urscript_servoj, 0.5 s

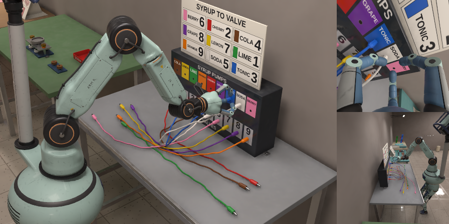R joints 24 27 121 -30 -55 75, 616 -171 247, 98 0 -21, 11 -86 50, 30, tips 0 -22 132, 20 11 132, -20 11 132. Torso joints 305. Base. Camera -477 -1204 1101, 52 68 -52, 79 -61 0
servoj([0.4203, 0.4722, 2.1130, -0.5194, -0.9633, 1.3050])
rq_move(202)
set_thumb([0.000, -0.022, 0.132])
set_index([0.020, 0.011, 0.132])
set_middle([-0.020, 0.011, 0.132])
set_torso([0.305])
set_base([0.000, 0.000, 0.0000])

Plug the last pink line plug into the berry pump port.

servoj([0.3762, 0.2734, 2.2820, -0.8157, -0.8692, 1.4384])
set_thumb([0.000, -0.023, 0.132])
set_middle([-0.021, 0.011, 0.132])
